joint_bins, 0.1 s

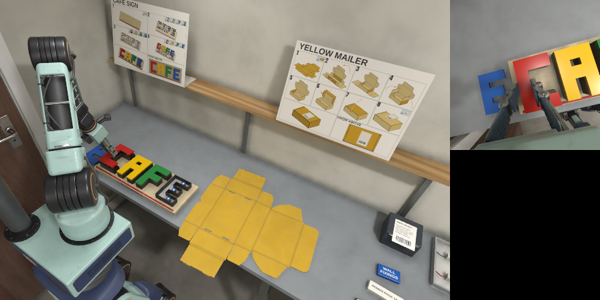R joints -47 40 6 113 -52 24 -81, 395 349 863, 32 -1 -95, -1 -100 1, 31. Torso joints 394. Base. Camera -205 -566 1760, 66 35 -66, 51 -86 5

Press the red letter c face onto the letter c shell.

128 128 128 128 128 128 128 36 128 128 128 128
